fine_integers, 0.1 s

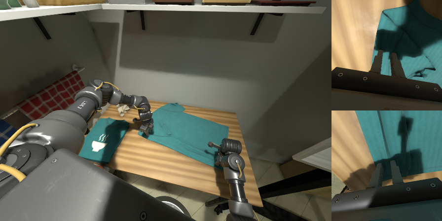R 491 -172 40, 0 0 -100, 100 0 0, 20. L 506 338 45, -1 0 -100, 100 -1 -1, 20. Base. Head 23 46. Camera 124 31 775, 64 27 -72, 39 -92 0
49146,-17202,3958,22185,22213,-59,1997,50604,33758,4469,-22300,-22046,74,2025,0,0,0,4002,8007

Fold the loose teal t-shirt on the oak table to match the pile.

48802,-17071,2501,22195,22221,-48,1997,50128,33930,2538,-22298,-22047,81,2025,-2,1,1,3983,7999
